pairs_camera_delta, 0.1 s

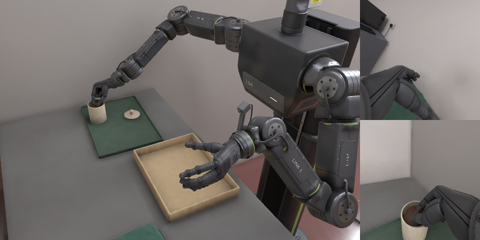R -339 -70 1267, -32 95 3, -91 -31 28, 3, tips 15 28 105, 13 50 106, 6 37 56, -8 35 50, -18 34 46. L 15 87 678, -98 7 20, 12 -61 79, 81, tips 13 10 103, 18 -89 104, 3 -89 105, -11 -90 102, -24 -88 86. Base. Camera 758, 1 -82 -57

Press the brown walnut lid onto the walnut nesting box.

R: position x=+0 y=+0 z=+0 grip=+1 thumb thumb_x=+0 thumb_y=-1 thumb_z=+0 index index_x=+0 index_y=+1 index_z=+0 middle middle_x=+0 middle_y=+0 middle_z=+0 little little_x=+0 little_y=+0 little_z=+0 | L: position x=+0 y=+0 z=+0 rotation rx=+0.1 ry=+0.0 rz=+0.0 | base forward=+0 left=+0 turn_left=+0.0
